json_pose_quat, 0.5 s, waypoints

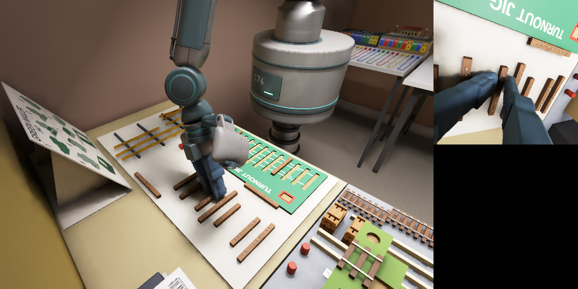R 541 262 709, -2 40 -92, -14 91 40, 15. Base. Camera 744 575 1126, -43 -67 -60, -83 56 -2
{"arm": {"position": [0.541, 0.262, 0.709], "rotation": [0.004, -0.072, 0.977, 0.203], "gripper": 0.015}, "base": [0.000, 0.000, 0.000]}

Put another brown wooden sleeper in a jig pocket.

{"arm": {"position": [0.541, 0.261, 0.699], "rotation": [0.003, -0.074, 0.977, 0.202]}}
